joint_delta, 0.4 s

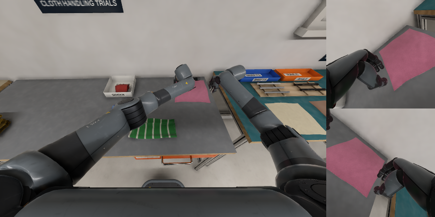R joints 36 45 -27 76 42 -60 21, 711 -352 924, -1 0 -100, 100 0 -1, 29, tips 17 24 124, 26 69 125, 6 69 124, -15 70 121. L joints 71 -6 -59 34 27 -60 62, 719 -119 927, 1 0 -100, -100 -1 -1, 29, tips 17 -24 124, 26 -69 124, 6 -70 124, -15 -70 121. Torso joints 699. Base. Head 0 52. Camera 124 0 1447, 62 0 -79, 0 -100 0

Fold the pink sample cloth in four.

R500500499500499501500499t500500500i500500500m500500500r500500500 L499499505500495499499501t500500500i500500500m500500500r500499500 T457 B500500500 E500500
